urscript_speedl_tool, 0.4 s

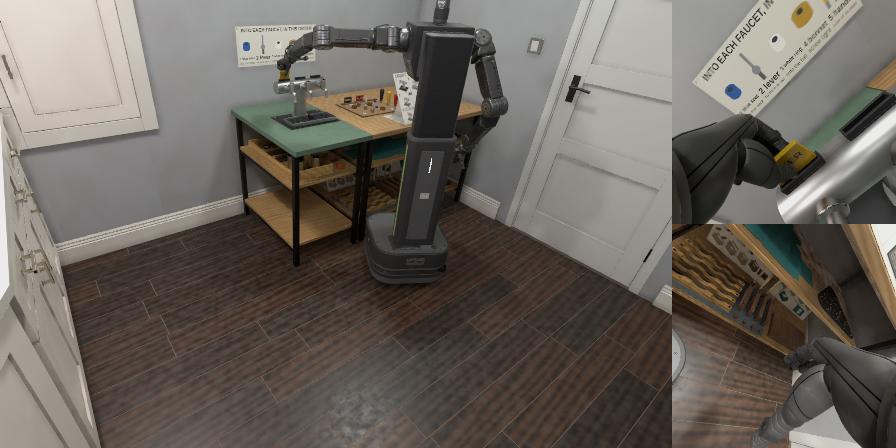R 763 912 2091, 19 98 -5, -23 10 97, 81, tips 13 -10 103, 18 89 104, 3 90 105, -11 90 102, -24 88 86. L -264 502 2282, -16 97 18, 55 24 -80, 1, tips 12 -33 105, 20 -46 105, 5 -46 105, -9 -36 47, -18 -35 43. Base. Camera 1515, 3 55 84, 100 -5 0

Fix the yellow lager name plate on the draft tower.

speedl(in_tool([0.000, 0.000, 0.000, 0.00, 0.00, 0.00]), a=5) # right
rq_move(0) # right
set_thumb([0.000, 0.000, 0.000]) # right
set_index([0.000, 0.000, 0.000]) # right
set_middle([0.000, 0.000, 0.000]) # right
set_ring([0.000, 0.000, 0.000]) # right
set_little([0.000, 0.000, 0.000]) # right
speedl(in_tool([-0.004, 0.010, 0.001, 0.00, 0.01, -0.02]), a=5) # left
rq_move(255) # left
set_thumb([0.000, 0.000, 0.000]) # left
set_index([0.000, 0.000, 0.000]) # left
set_middle([0.000, 0.000, 0.000]) # left
set_ring([0.000, 0.000, 0.000]) # left
set_little([0.000, 0.000, 0.000]) # left
set_base([0.000, 0.000, 0.000])
